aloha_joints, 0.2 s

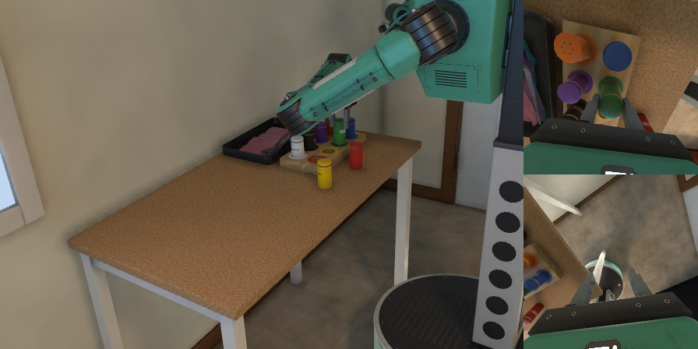R joints 109 78 -124 126 84 -75 -113, 428 -390 203, 1 0 -100, -34 -94 0, 61. L joints 56 13 -78 101 57 -99 -8, 474 -37 102, 1 1 -100, -100 -1 -1, 41. Torso joints 726. Base. Camera -401 1534 779, 56 -71 -43, -81 -59 -8
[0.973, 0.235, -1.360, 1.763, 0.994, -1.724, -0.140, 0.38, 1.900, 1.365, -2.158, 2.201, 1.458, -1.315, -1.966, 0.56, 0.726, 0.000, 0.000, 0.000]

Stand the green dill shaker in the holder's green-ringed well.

[0.965, 0.237, -1.366, 1.754, 0.984, -1.712, -0.146, 0.33, 1.900, 1.365, -2.158, 2.201, 1.458, -1.315, -1.966, 0.56, 0.726, 0.000, 0.000, 0.000]
